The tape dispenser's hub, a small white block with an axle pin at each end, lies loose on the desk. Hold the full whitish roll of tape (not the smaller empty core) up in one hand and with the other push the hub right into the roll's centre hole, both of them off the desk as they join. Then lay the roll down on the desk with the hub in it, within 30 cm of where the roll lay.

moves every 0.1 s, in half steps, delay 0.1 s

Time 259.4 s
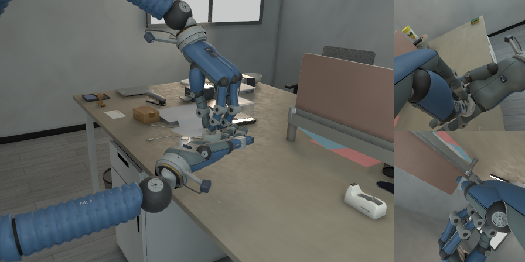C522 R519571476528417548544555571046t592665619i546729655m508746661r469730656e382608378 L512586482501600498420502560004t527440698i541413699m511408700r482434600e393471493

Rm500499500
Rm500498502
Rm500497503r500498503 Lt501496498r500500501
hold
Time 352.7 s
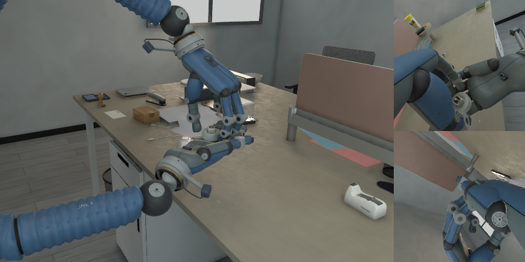C522 R519571475527414544543552574045t592665619i546729655m508745662r469731655e381610381 L512592482499600506415496552063t526470698i542381700m511381699r482435607e392473483

L496470496
L496462496
L498454496
L498458496
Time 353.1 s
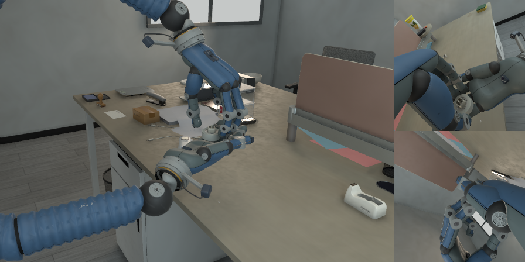C522 R519571475527414544543551574045t592665619i546729655m508745662r469731655e381610381 L512588481499600506415496552064t526470698i542380700m511381699r482435607e390472482

hold
hold
hold
hold
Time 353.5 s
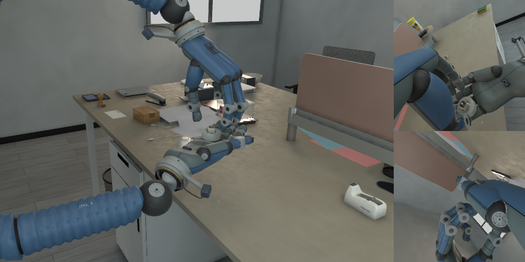C522 R519571475527414544543552574045t592665619i546729655m508745662r469731655e381610381 L512584481499600506415496552064t526470698i542380700m511381699r482435607e389471480

L498488498
L496478496
L494470490492500502500
L491468482484500507500e522508531
L487472475471498511500
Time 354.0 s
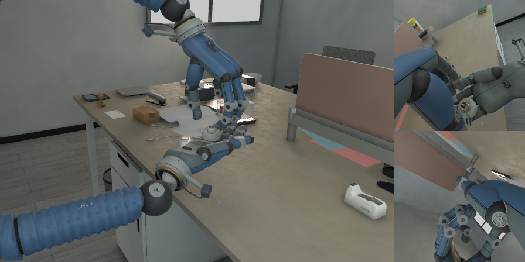C522 R519571475527414544543552574045t592665619i546729655m508745662r469731655e381610381 L512582481499600505415496552064t526470698i542380700m511381699r482435607e388471480

L484474465461498514500
L482476461455496514500
L480474457453494516500
R496494496 L480470457451494516500
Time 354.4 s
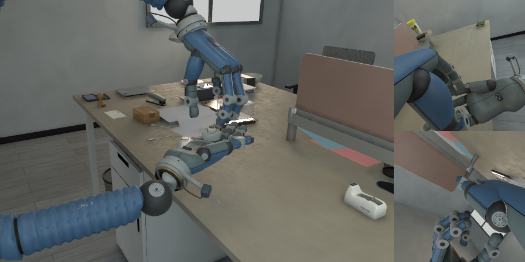C522 R519571475528414544543552574045t592665619i546729655m508745662r469731655e381610381 L510578475492599486414500551064t526470698i542380700m511381699r482435607e391470489

L480466457451494516500e536520580
L482464459451494516500e536522580
L482464463451492518500e534524574
L484462465453492518500e533528568
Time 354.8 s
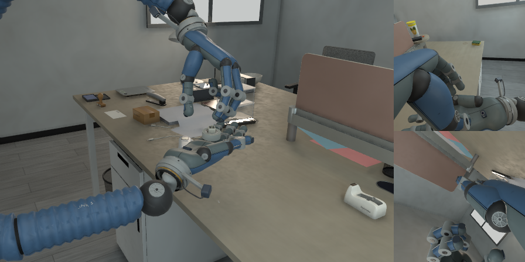C522 R519571475528414544543552574045t592665619i546729655m508745662r469731655e381610381 L506573466484590460412506548064t526470698i542380700m511381699r482435607e393470502

L484460463453490518500
L486458467453490518500
L488454467453490518500
L491454470453490518500
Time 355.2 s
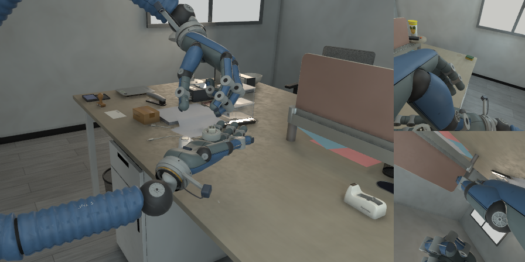C522 R519571475528414544543552574045t592665619i546729655m508745662r469731655e381610381 L504566459478574436409508541064t526470698i542380700m511381699r482435607e395471512

L493454472453490520500
L493454476455488520500
L495456478455488522500
L495458480455488522500e524534551
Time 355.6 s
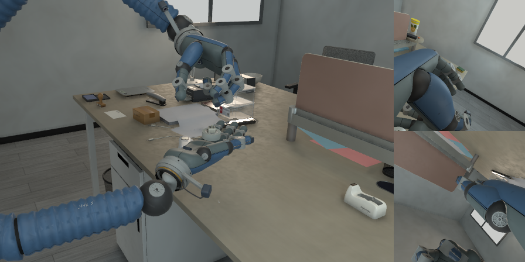C522 R519571475528414544543552574045t592665619i546729655m508745662r469731655e381610381 L503557453475552418406508533064t526470698i542380700m511381699r482435607e397474521

L497462484455488522500e526538551
L499466486455486522500e526540549
L502470490457486522500e526542545
L502476492457486524500
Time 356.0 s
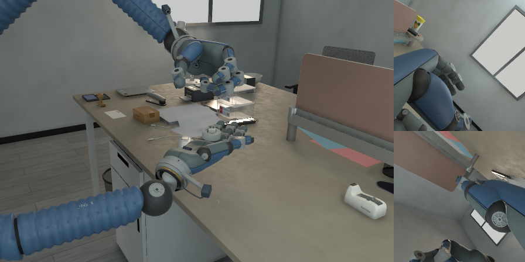C522 R519571475527414544543552574045t592665619i546729655m508745662r469731655e381610381 L503550450477525406403503525064t526470698i542380700m511381699r482435607e399477530

L504480496459488524500
L506486500459488526500
L508490502459488526500
L510494506459486528500
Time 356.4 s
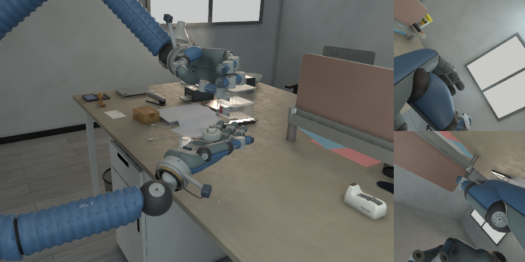C522 R519571475527414544543552574045t592665619i546729655m508745662r469731655e381610381 L505545449482499402402495518064t526470698i542380700m511381699r482435607e401482537

L512496505459486528500
L512500509459488528500
L515504511461488528500
L515506515461488528500
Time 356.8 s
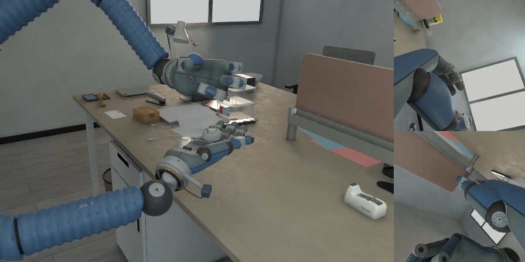C522 R519571475527414544543552574045t592665619i546729655m508745662r469731655e381610381 L508543450492473404402483513064t526470698i542380700m511381699r482435607e404488543

L515510517461488530500
L515512521461492528500
L513514521459496528500
L515514525459498526500
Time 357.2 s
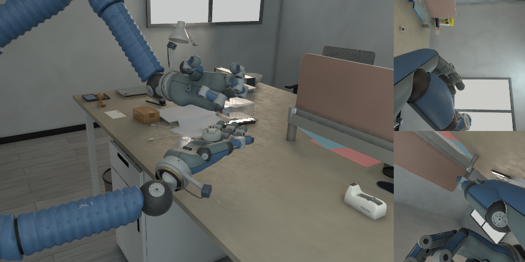C522 R519571475527414544543552574045t592665619i546729655m508745662r469731655e381610381 L511544454504452413406469512064t526470698i542380700m511381699r482435607e407495547

L515516525459498526500
L515514527459498526500
L515508529459498524500
L516506531459498526500
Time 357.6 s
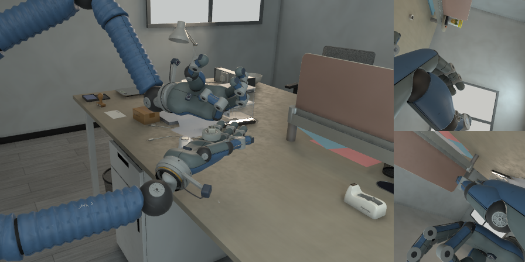C522 R519571475528414544543552574045t592665619i546729655m508745662r469731655e381610381 L515546459514433427411459520064t526470698i542380700m511381699r482435607e410503551

L518506533459498526500
L518506533459498526500
L518506533459498524500
L520504535459498524500
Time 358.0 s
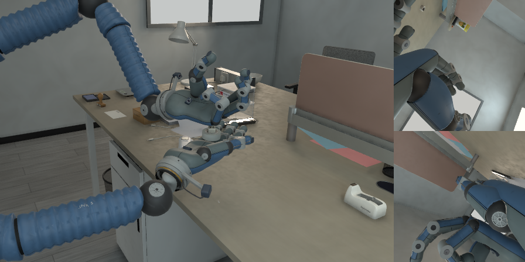C522 R519571475527414544543552574045t592665619i546729655m508745662r469731655e381610381 L519547466526421445417452529064t526470698i542380700m511381699r482435607e412510555

L520502535461498524500
L515500529467498522500
L511498521473498517500
L505496514
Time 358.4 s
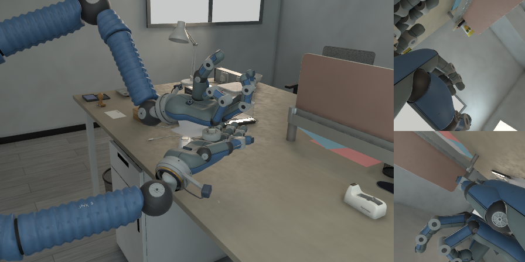C522 R519571475527414544543552574045t592665619i546729655m508745662r469731655e381610381 L524547473538414465423450540064t526470698i542380700m511381699r482435607e412515558

L500496504492500504500
hold
hold
hold
